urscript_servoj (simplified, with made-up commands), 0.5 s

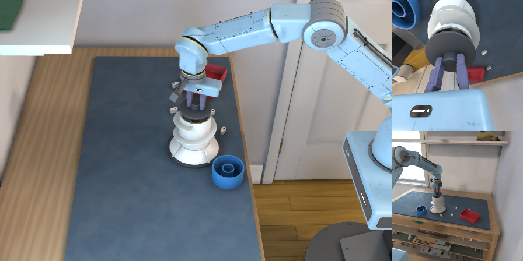R joints -1 44 -15 74 -9 74 74, 668 -77 193, 0 0 -100, 94 -33 0, 25. Torso joints 530. Base. Camera 732 1052 1158, -5 -72 -69, -100 4 4
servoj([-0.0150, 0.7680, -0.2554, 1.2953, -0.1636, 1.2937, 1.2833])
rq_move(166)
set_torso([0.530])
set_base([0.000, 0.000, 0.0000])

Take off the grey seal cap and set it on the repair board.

servoj([-0.0323, 0.7653, -0.2579, 1.2847, -0.1700, 1.3110, 1.2953])
rq_move(255)
